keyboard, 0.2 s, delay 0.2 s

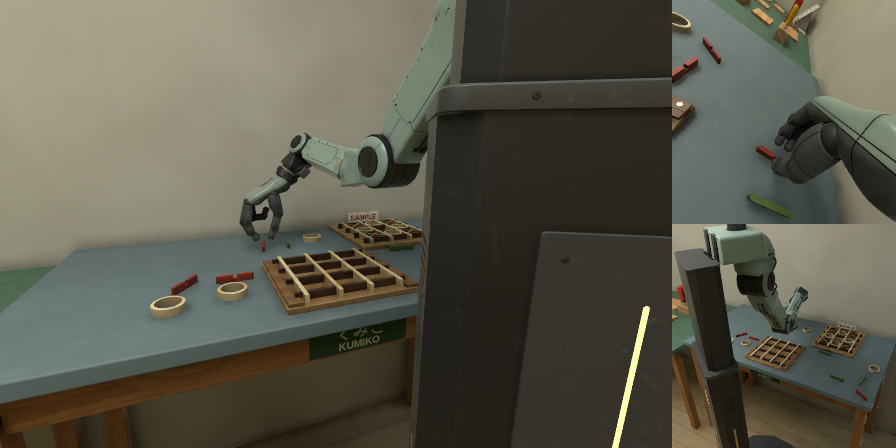R -201 235 909, 0 100 0, -98 0 -17, 21, tips 19 36 148, 31 76 150, 9 76 149, -13 48 79. Base. Camera 278, 0 22 98, 100 0 0

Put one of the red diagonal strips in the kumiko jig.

> f9 x12 thumb 0 2 0 index 0 -3 0 middle 0 -2 0
